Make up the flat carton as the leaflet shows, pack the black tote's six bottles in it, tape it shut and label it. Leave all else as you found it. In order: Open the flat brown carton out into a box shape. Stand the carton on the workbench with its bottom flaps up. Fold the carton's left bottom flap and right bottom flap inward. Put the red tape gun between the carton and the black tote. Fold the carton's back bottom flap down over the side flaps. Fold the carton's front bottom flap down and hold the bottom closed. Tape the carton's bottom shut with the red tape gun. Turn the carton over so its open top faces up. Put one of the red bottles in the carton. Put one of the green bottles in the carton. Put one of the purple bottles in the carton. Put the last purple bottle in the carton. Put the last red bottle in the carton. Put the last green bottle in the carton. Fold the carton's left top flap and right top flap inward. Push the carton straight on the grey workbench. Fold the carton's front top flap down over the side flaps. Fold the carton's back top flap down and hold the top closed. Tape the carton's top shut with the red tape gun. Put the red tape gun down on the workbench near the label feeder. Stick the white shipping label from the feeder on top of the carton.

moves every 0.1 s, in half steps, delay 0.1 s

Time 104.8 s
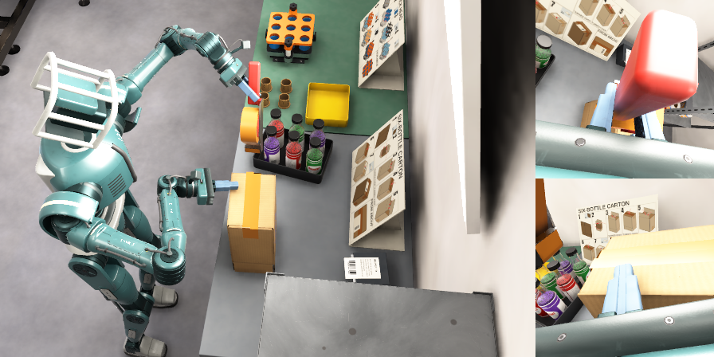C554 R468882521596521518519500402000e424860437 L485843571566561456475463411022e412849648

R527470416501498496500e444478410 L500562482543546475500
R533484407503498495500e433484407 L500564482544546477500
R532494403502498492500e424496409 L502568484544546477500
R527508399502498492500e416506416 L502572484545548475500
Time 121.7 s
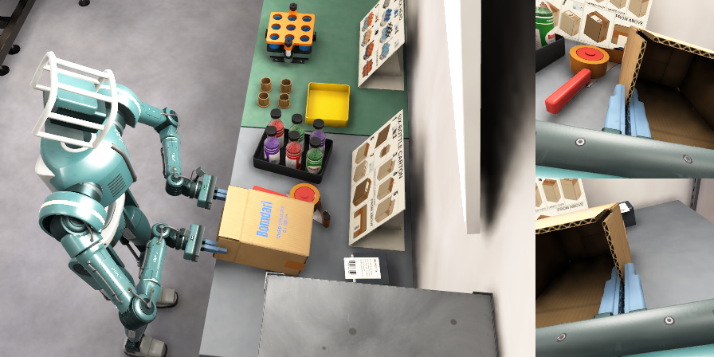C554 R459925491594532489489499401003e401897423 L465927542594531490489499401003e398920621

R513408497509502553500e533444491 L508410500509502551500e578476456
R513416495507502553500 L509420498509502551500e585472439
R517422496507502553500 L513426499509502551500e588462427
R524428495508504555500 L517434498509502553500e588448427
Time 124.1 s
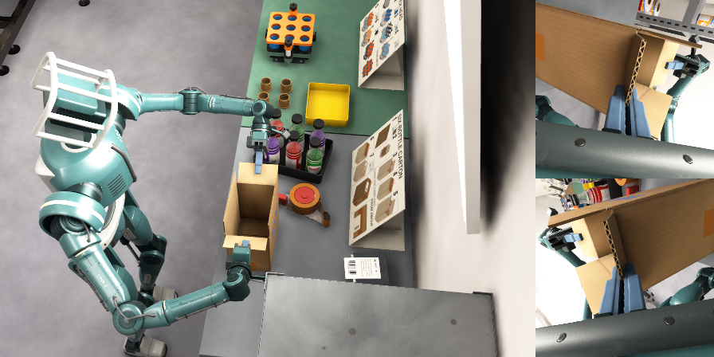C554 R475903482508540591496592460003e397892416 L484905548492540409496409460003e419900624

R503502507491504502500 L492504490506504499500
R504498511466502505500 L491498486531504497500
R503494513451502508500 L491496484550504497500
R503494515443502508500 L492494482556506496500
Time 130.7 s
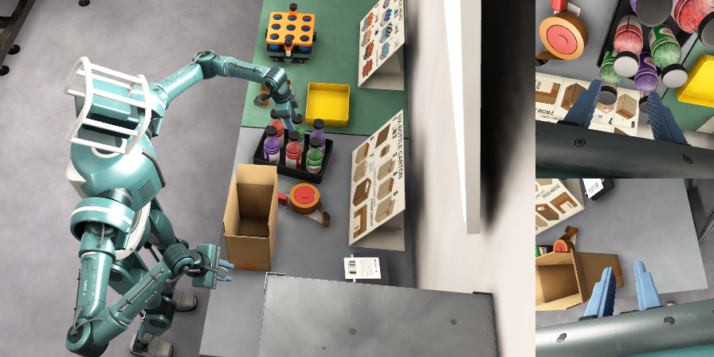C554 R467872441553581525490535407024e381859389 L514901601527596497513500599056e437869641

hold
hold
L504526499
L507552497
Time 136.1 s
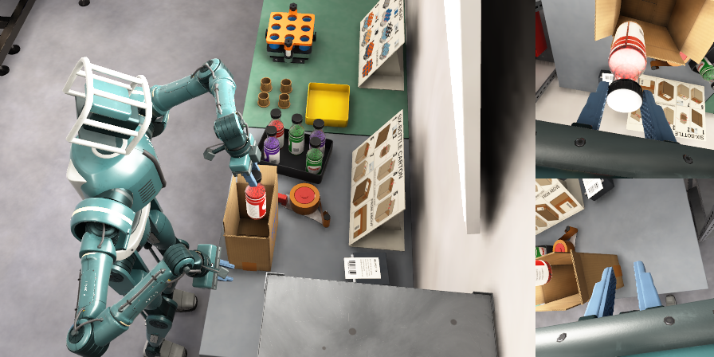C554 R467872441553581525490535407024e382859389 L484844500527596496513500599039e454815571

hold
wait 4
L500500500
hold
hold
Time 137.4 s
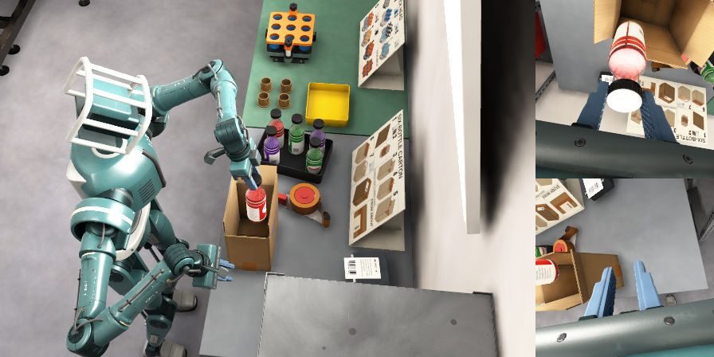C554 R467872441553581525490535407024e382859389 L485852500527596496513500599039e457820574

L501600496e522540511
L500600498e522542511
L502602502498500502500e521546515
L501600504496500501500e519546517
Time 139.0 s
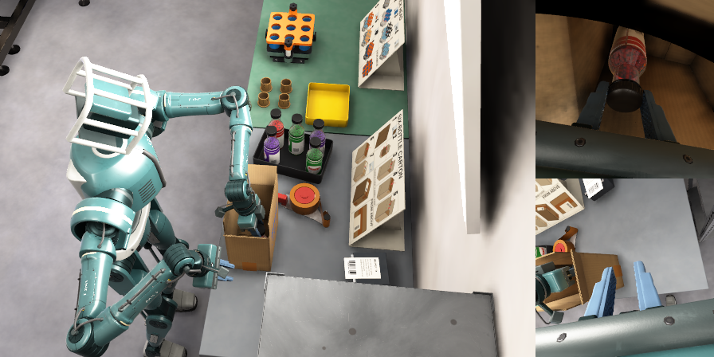C554 R467872441553581525490535407024e382859389 L485918500527596495513502599039e467849576

hold
hold
L500502500500500502510
L500502500500500502507
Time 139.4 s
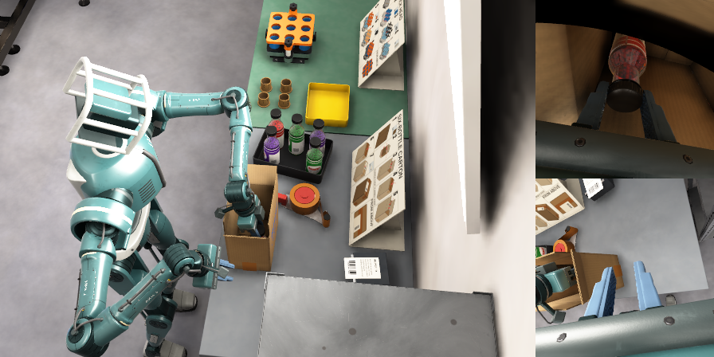C554 R467872441553581525490535407024e382859389 L485918500527596495513502599040e467849576

hold
hold
L502494500
L502470502
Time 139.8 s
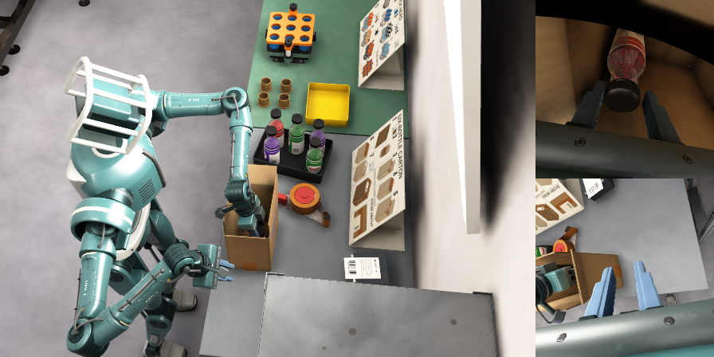C554 R467872441553581525490535407024e382859389 L485918500526596495513502599046e467849576

L502442502
L500416502500500498500
L501398504e489446512
L507394516e487444522
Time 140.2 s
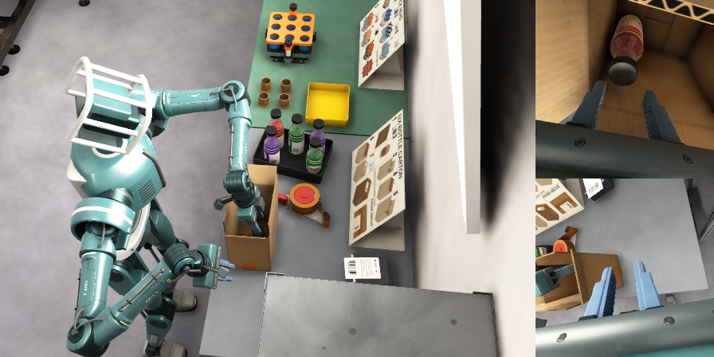C554 R467872441553581525490535407024e382859389 L485900501527596494513502599046e466841578

L513404534500500500510e487454532
L525434561e489472557
L538466586e491492578
L543488600e489504588
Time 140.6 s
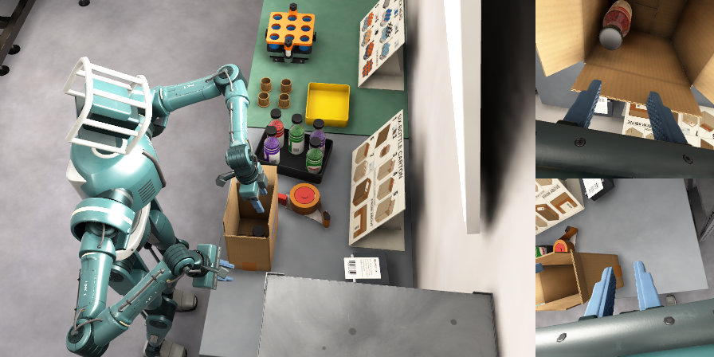C554 R467872441553581525490535407024e381859389 L491885513527596494513502599056e463834590

L544496604502500500500e485512587
L545498602e480512582
L543498600e477512575
L545498602e474512572
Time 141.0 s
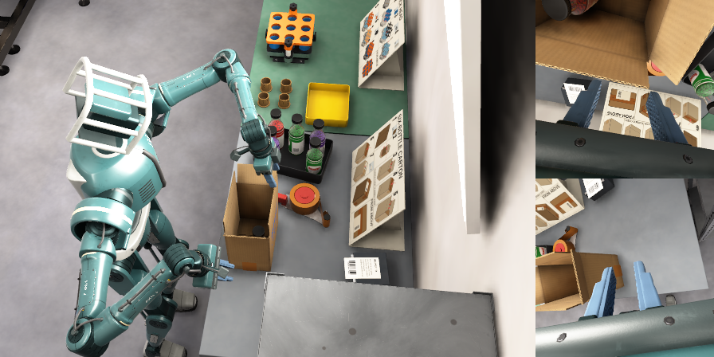C554 R467872441553581525490535407024e381859389 L502885538527596495513502599056e459837609

L545500602e473514564
L547506601e472518559
L550512597e474520552
L553520594502500500500e479520540
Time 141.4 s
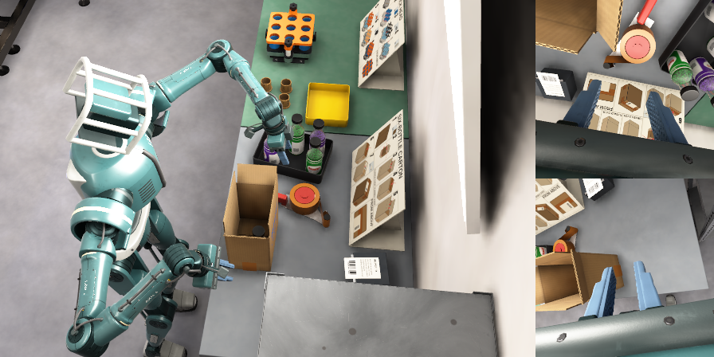C554 R467872441553581525490535407024e381859389 L511886558527596495513502599056e453841622

L555528592e482522533
L558536589e488524524
L558540587
L557542584
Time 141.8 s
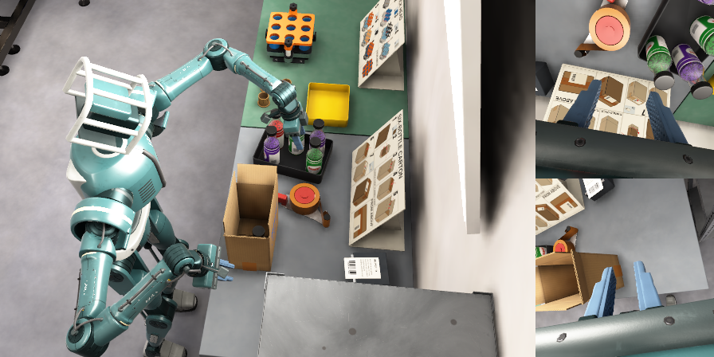C554 R467872441553581525490535407024e381859389 L525894580527596496513501599056e450846628

L554540578
L545534563502500498500
L533524544
L518510522
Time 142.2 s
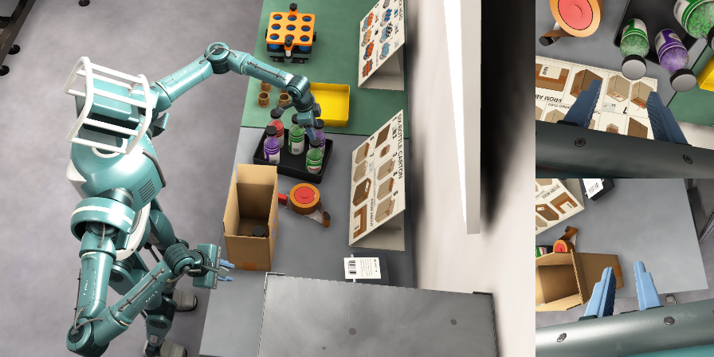C554 R467872441553581525490535407024e381859389 L533901592527596496513500599056e451850628

hold
hold
hold
L500524498
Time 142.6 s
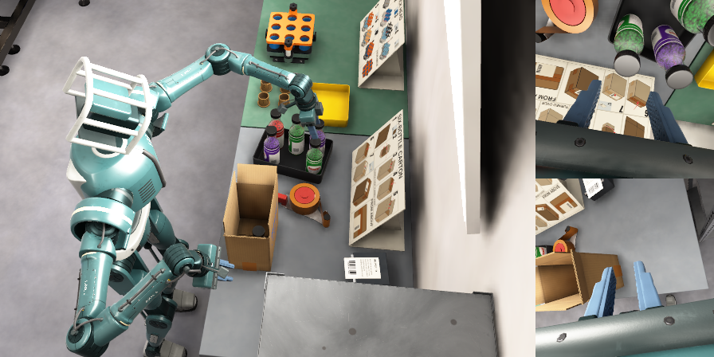C554 R467872441553581525490535407024e381859389 L533901592527596497513500599056e451851628

L502550498
L502562500e502516498
L502560500
L500554500
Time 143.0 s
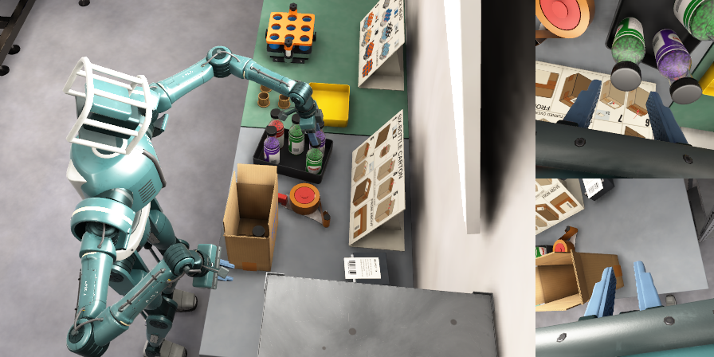C554 R467872441553581525490535407024e382859389 L534913592527596497513500599056e452854628

L498544500
L498526500
L500508500
hold
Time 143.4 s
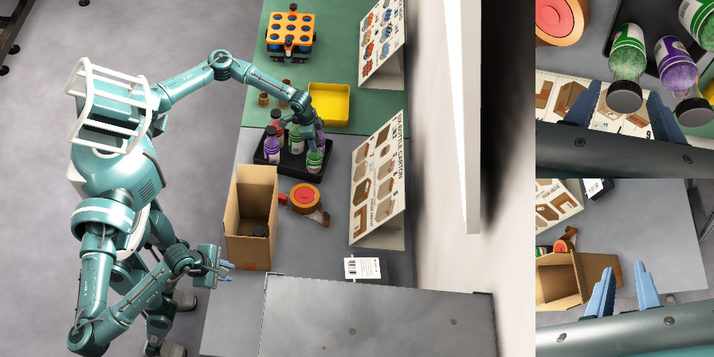C554 R467872441553581525490535407024e382859389 L534919593527596497513500599056e452857628

L500498500500500500460
L500500500500500500460
L500500500500500500460
L500500500500500500460
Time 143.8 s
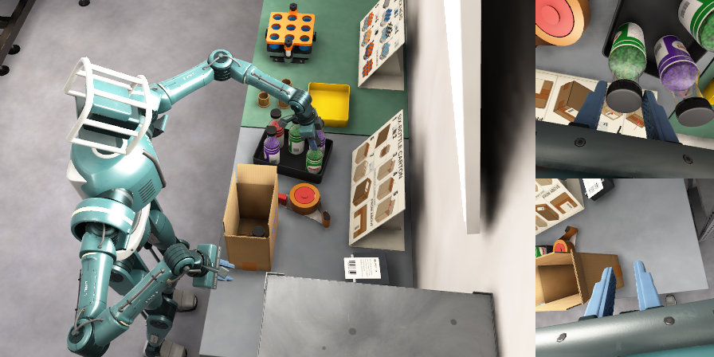C554 R467872441553581525490535407024e382859389 L534919592527596497513500599040e452857628

L500500500500500500490
L500500500500500500490
L500500500500500500490
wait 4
L500474500
L500444500
L497414493
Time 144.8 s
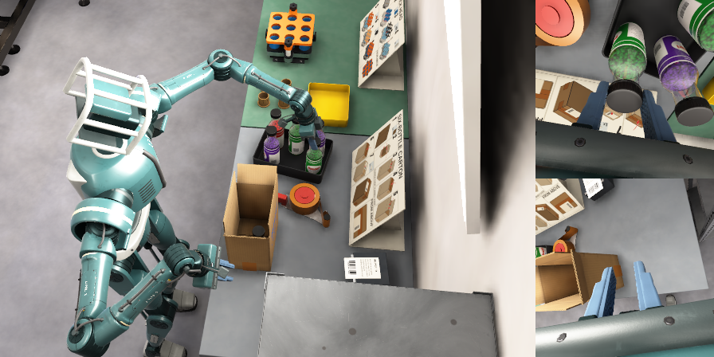C554 R467872441553581525490535407024e382859389 L534916593527596497513500599039e452855628

L492400488e496456499
L486398478
L480400469
L476404460
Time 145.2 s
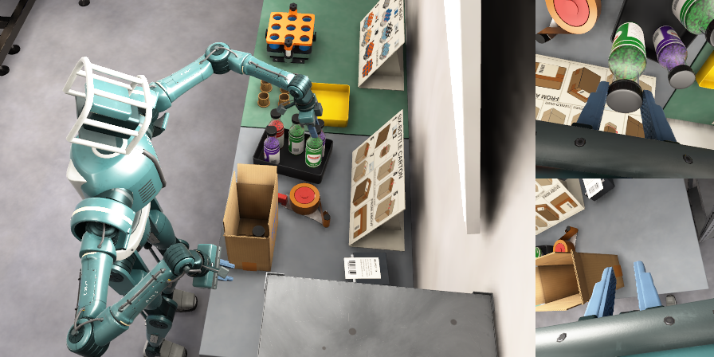C554 R467872441553581525490535407024e382859389 L531895589527596497513500599039e451846627

L475404457
L476406460e502456482
L474408459e503454478
L475406457e502454474
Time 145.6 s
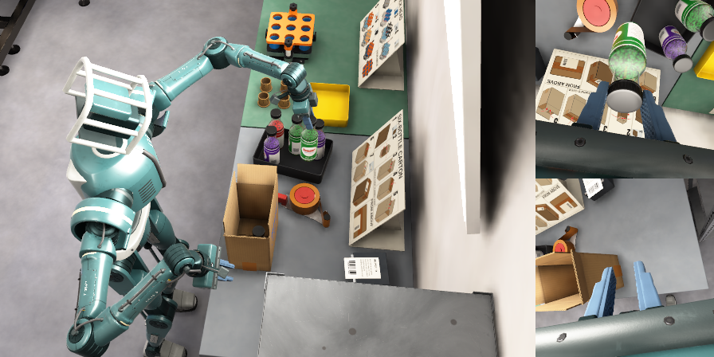C554 R467872441553581525490535407024e382859389 L526874580527596497513500599039e451837623

L473410455e503456470
L471412448e504456466
L466420443e502458466
L458432433
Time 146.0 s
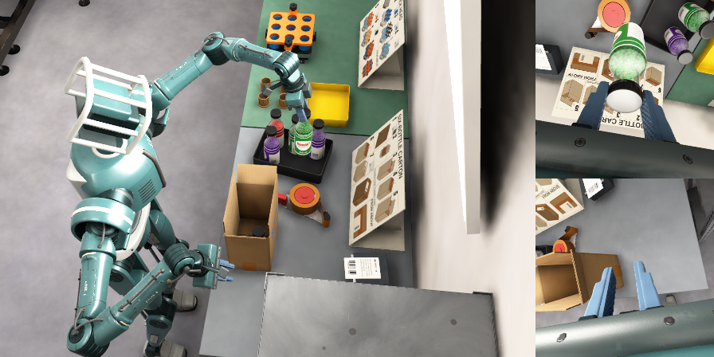C554 R467872441553581525490535407024e382859389 L520855569527596496513500599039e452827616

L455446426
L451460417
L447474416
L446486412e503474460
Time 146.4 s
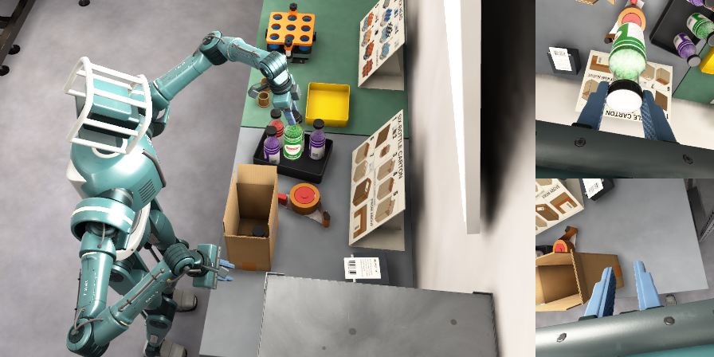C554 R467872441553581525490535407024e382859389 L509844552527596496513500599039e453822608

L446496412e502474455
L444502412e505480452
L444504410e506484448
L446504412500500500500e504482444
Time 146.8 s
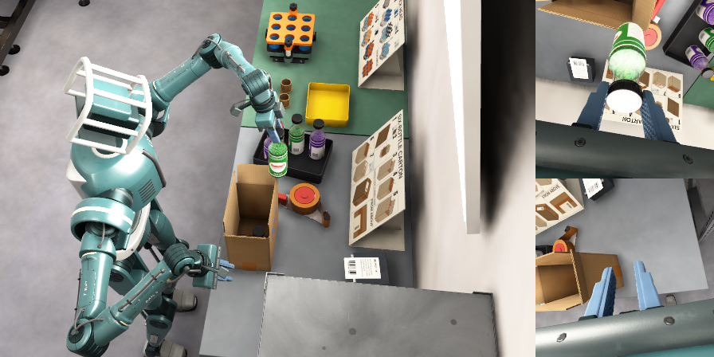C554 R467872441553581525490535407024e382859389 L497843533527596496513500599039e453817597

L449504417e502484443
L458502433e501488451
L471502455e497490467
L486500478e498496483
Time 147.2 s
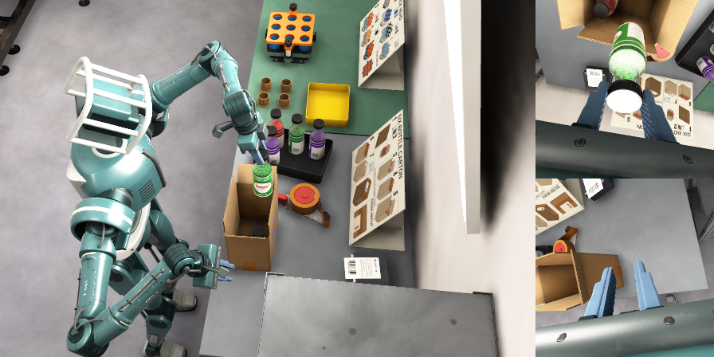C554 R467872441553581525490535407024e382859389 L487844517527596496513500599039e453814587

hold
hold
hold
L502526500
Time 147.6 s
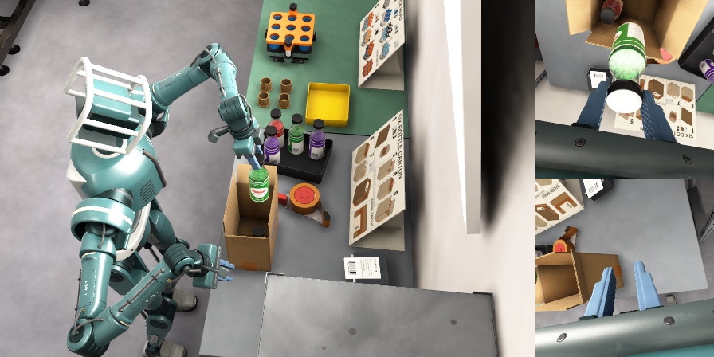C554 R467872441553581525490535407024e382859389 L486844515527596496513500599039e453814586

L502554500
L504580501
L502594500e519534515
L502602500e520536513
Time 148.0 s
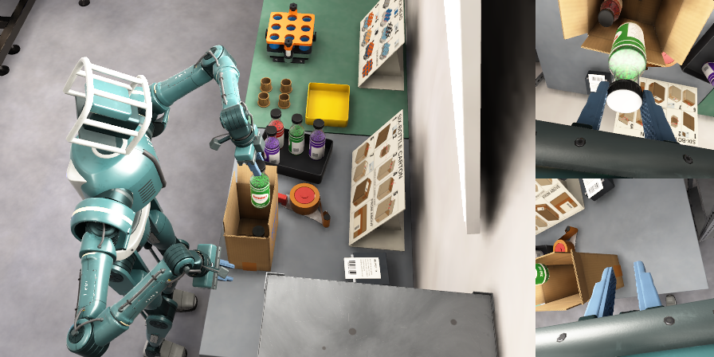C554 R467872441553581525490535407024e382859389 L487858515527596496513500599039e457821590

L502602500e520540511
L500602500e519542506
L500602500e518542504
L500602500e516542500
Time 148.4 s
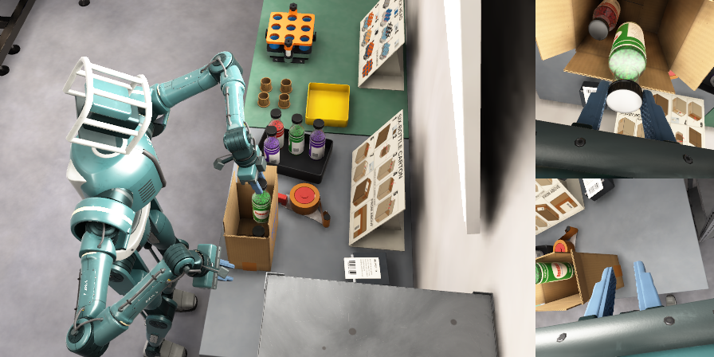C554 R467872441553581525490535407024e382859389 L487881515527596496513500599039e461830591

L498602502
L498598502
L500590500
L498574500
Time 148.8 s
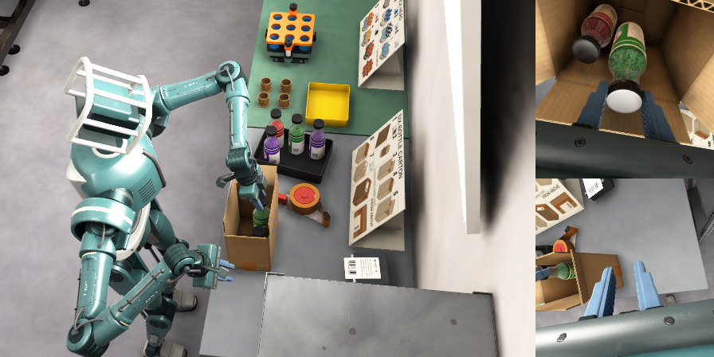C554 R467872441553581525490535407024e382859389 L487906515527596496513500599039e465840591

L498550500
L498538500
L500532500e503512497
L500526500e501506494
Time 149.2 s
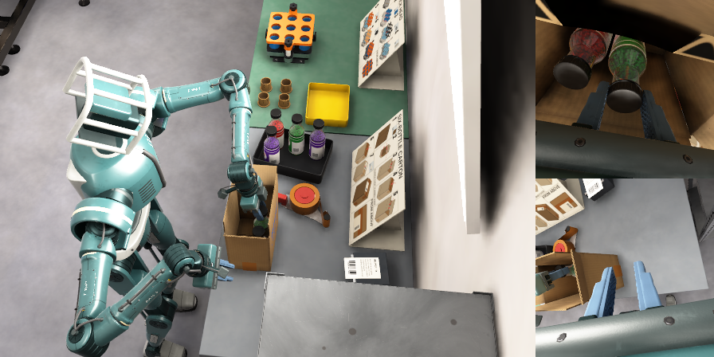C554 R467872441553581525490535407024e382859389 L487915515527596497513500599039e466845590

L500524500
L498514500
hold
hold
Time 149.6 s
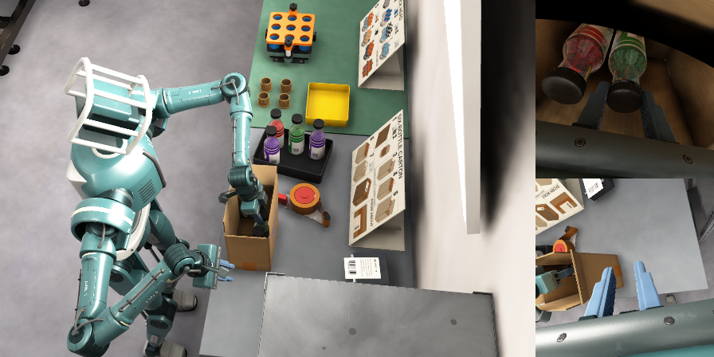C554 R467872441553581525490535407024e382859389 L487919515527596497513500599039e466846589

hold
L500500500500500500510
L500500500500500500507
hold
hold
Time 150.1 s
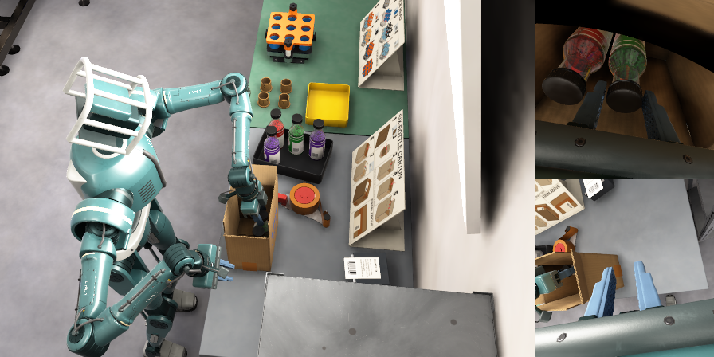C554 R467872441553581525490535407024e382859389 L487919515527596497513500599046e466846589

L502486500
L502460500
L500430500
L500408500
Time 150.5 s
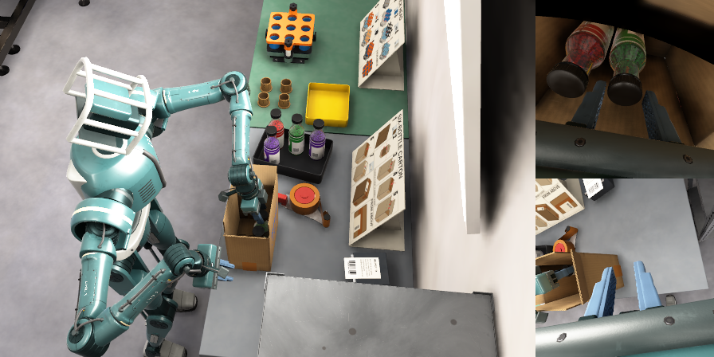C554 R467872441553581525490535407024e382859389 L487913515527596497513500599046e465842590

L503398505e485448511
L508396512500498500500e482446515
L517414533500496500510
L533444563500494500500
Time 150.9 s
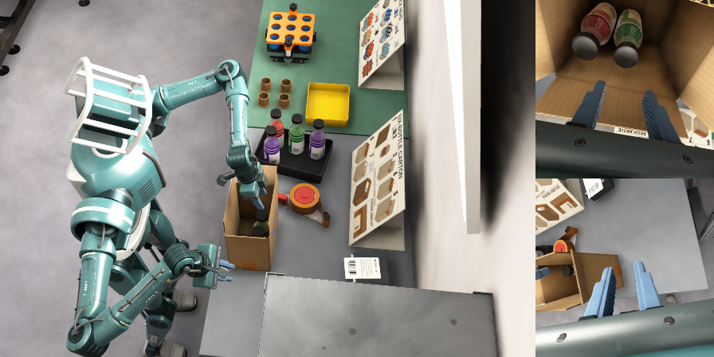C554 R467872441553581525490535407024e382859389 L488891517528596496512500599046e462832594

L547470584500492500500
L551488591500492500500
L551496593500492500500e480508563
L551498593502492500500e476506560
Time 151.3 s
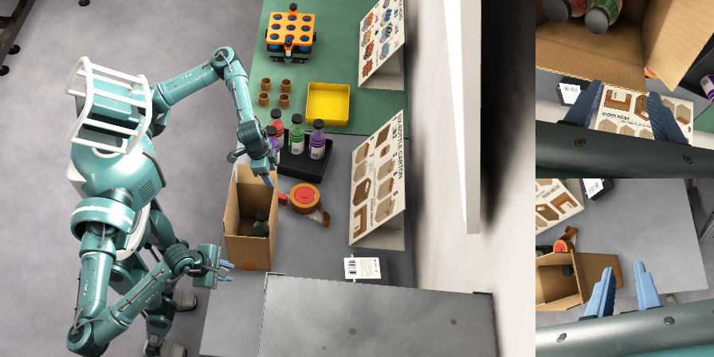C554 R467872441553581525490535407024e381859389 L498885535528596498507501600056e458834609

L551498593500492500500
L551504593500492500500
L550508595500490500500
L549512593502490500500
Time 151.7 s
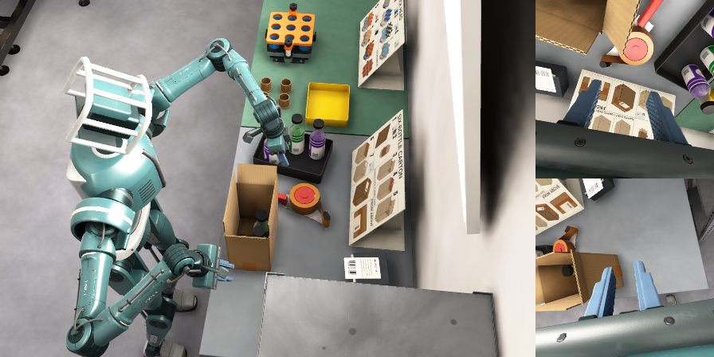C554 R467872441553581525490535407024e381859389 L509885556527596499500501600056e453837621

L547518592502490500500e482514533
L547524592500490500500e480514533
L546526594500490498500e483520529
L547528592500490498500e489518520
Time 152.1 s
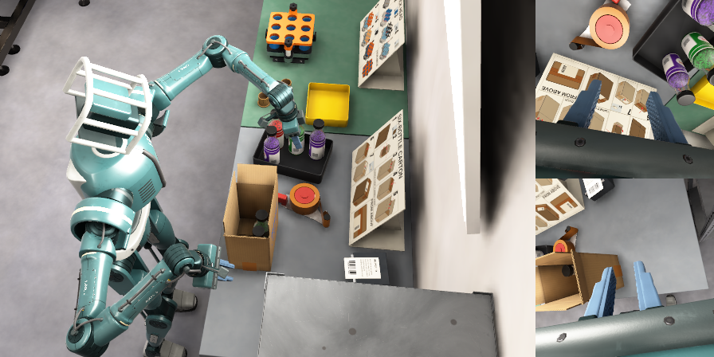C554 R467872441553581525490535407024e381859389 L520890577527596502493500600056e449841627

L545528592500488500500
L545528592500488500500
L545528594500490498500
L543528590500490498500
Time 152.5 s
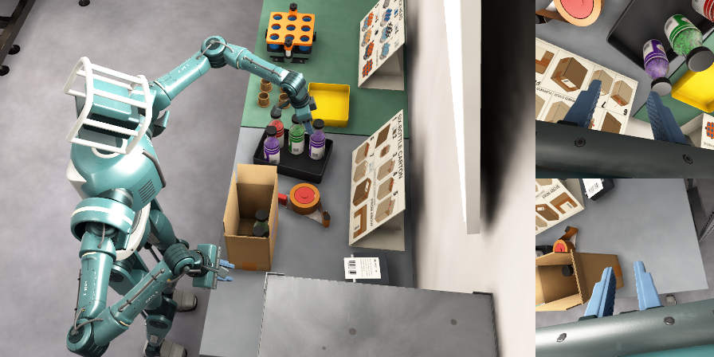C554 R467872441553581525490535407024e382859389 L530896597527596504484500599056e448846630

L538524576500490500500
L530520560500492500500
L517512535
L507504514
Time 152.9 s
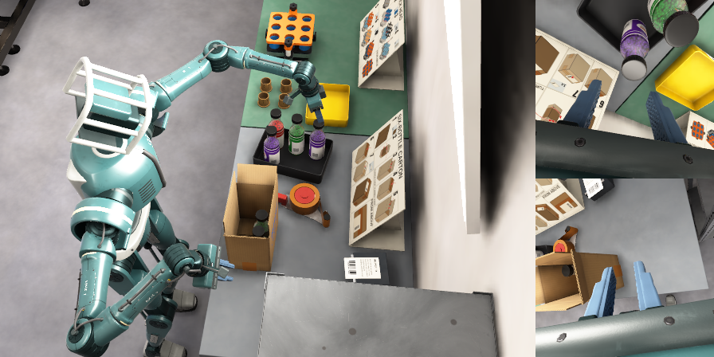C554 R467872441553581525490535407024e382859389 L537901613526596505478500598056e450849629

hold
L500498498
hold
hold
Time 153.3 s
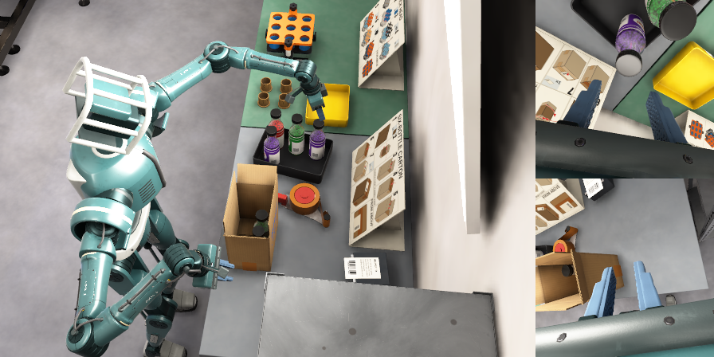C554 R467872441553581525490535407024e382859389 L538901614527596506478500598056e450849629

L500526500e500502500
L500550502
L500560502
L502560502
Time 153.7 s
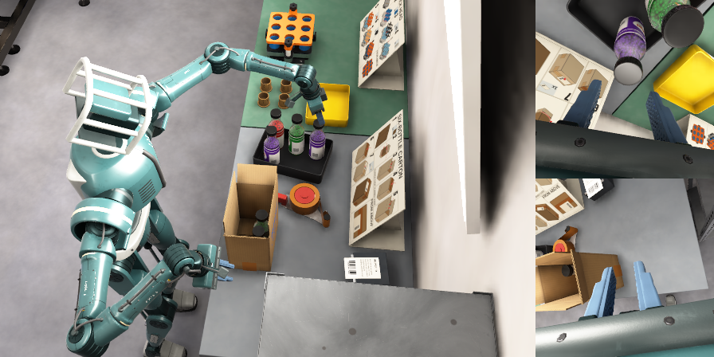C554 R467872441553581525490535407024e382859389 L537910614527596506478500598056e450852629

L500554502
L500542500
L500524500
L500508500
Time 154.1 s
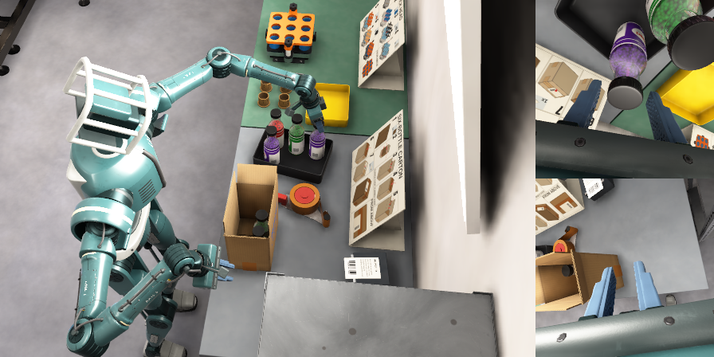C554 R467872441553581525490535407024e382859389 L538919614527596506478500598056e451856629

hold
L500500500500500500460
L500500500500500500460
L500500500500500500460
L500500500500500500460
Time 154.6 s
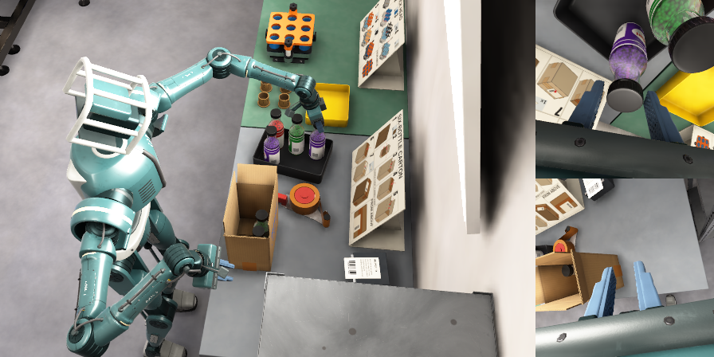C554 R467872441553581525490535407024e382859389 L538919614527596506478500598041e451856629

L500500500500500500490
L500500500500500500490
L500500500500500500490
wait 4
L500474500
L498446498
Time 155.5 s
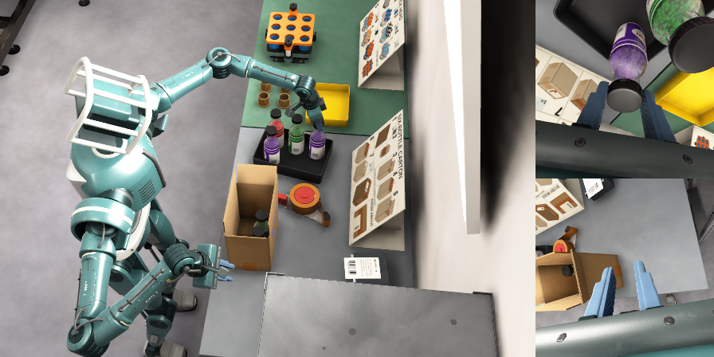C554 R467872441553581525490535407024e382859389 L537919614526596506478500598039e450855629

L496416491e495464503
L489404483500502498500e495456503
L481404467500504498500e491456504
L472412453500508500500
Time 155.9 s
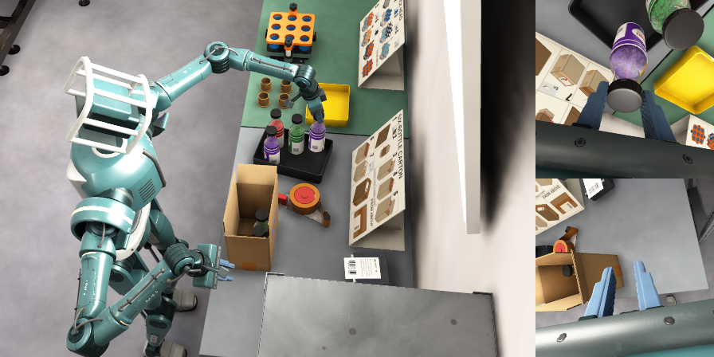C554 R467872441553581525490535407024e382859389 L536901611527596506479500598039e449847630

L467418445500508500500
L466422443500508500500
L465422439500510500500
L465422439500510500500
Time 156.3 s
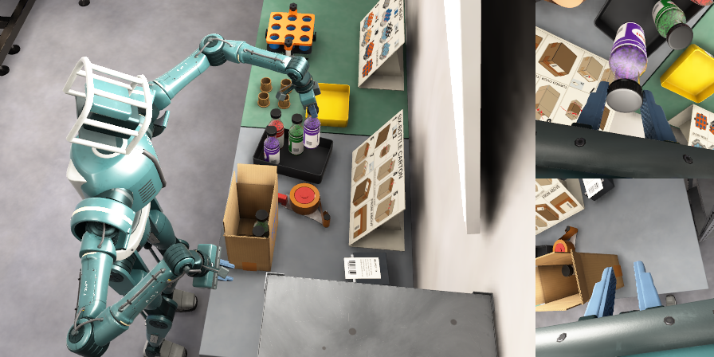C554 R467872441553581525490535407024e382859389 L529883599527596504486500599039e447840630

L465424439500508500500e499462485
L465424439500508500500e500460482
L463424438500508500500e500462480
L463426438500510500500e501462476
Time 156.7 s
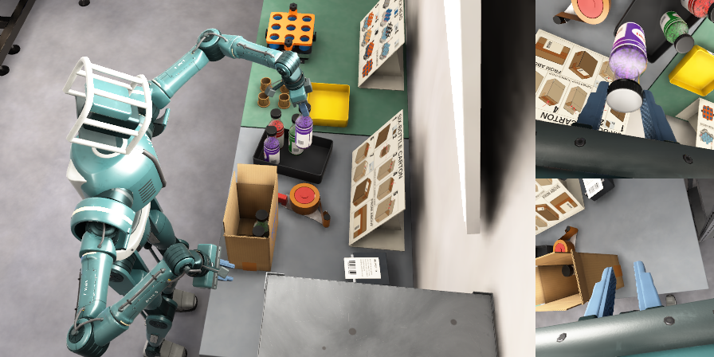C554 R467872441553581525490535407024e382859389 L520864584527596502493500600039e447832626

L463430436500510500500
L460432432500508500500
L457442427500508500500
L454448420500510500500
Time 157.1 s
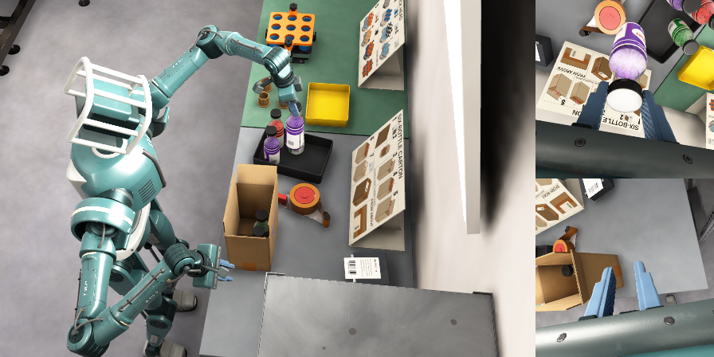C554 R467872441553581525490535407024e382859389 L512851571527596500499500600039e448824620

L453462418500510500500e504466462
L451472415500508500500e502468462
L448484412500508500500e505474460
L446492410500508500500e507480459
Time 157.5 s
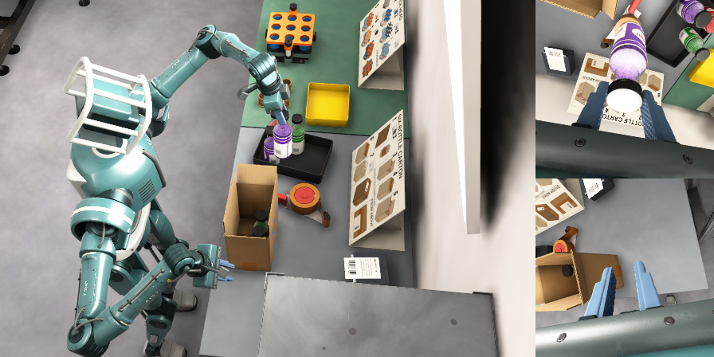C554 R467872441553581525490535407024e382859389 L501844553527596498506500600039e449818611

L450500413500508500500e510484457
L451504417500508500500e508484455
L461504436500506500500e504488464
L473502457500504500500e504492474
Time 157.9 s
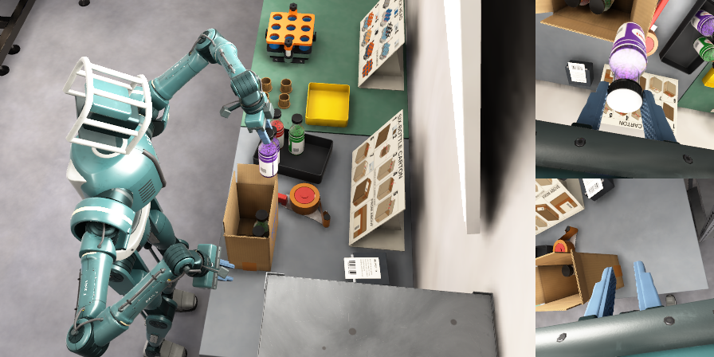C554 R467872441553581525490535407024e382859389 L490844534527596497512500599039e450815602

L486500478e501494486
hold
hold
hold
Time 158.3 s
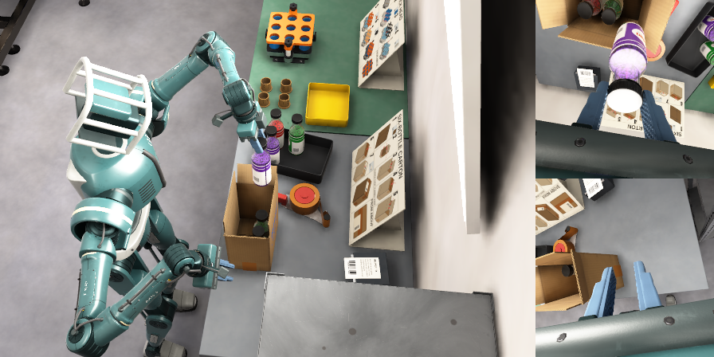C554 R467872441553581525490535407024e382859389 L488844530527596497513500599039e450814600

L502524500
L502554500
L503578503
L503594503e516536520
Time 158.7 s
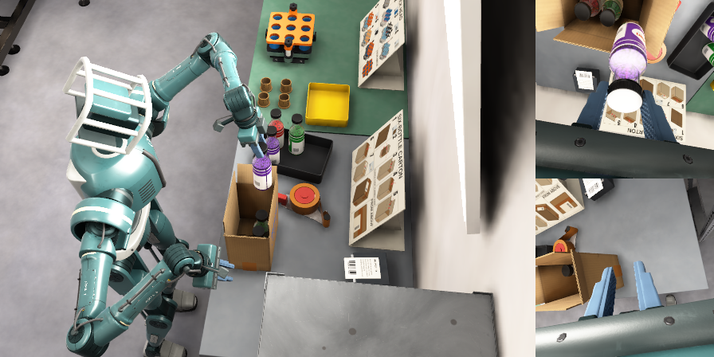C554 R467872441553581525490535407024e382859389 L489855530527596497513500599039e453818602

L503602503e515536518
L502602502e516538512
L500600500502500500500e518538504
L499600496504500501500e519536496
